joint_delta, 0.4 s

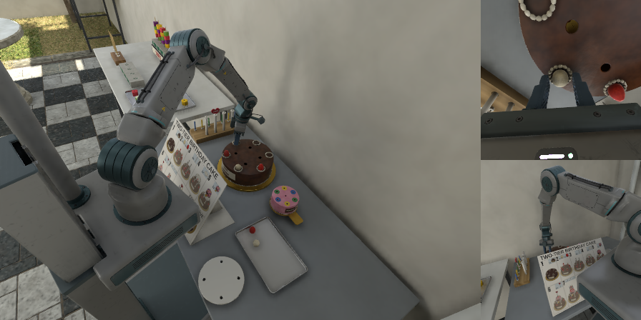R joints -25 58 -21 90 38 45 35, 597 124 115, -9 11 -99, -79 -62 0, 34. Torso joints 609. Base. Camera -86 -489 882, 54 46 -70, 69 -72 6

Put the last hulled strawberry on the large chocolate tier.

R530409476633535481470500 B500500500
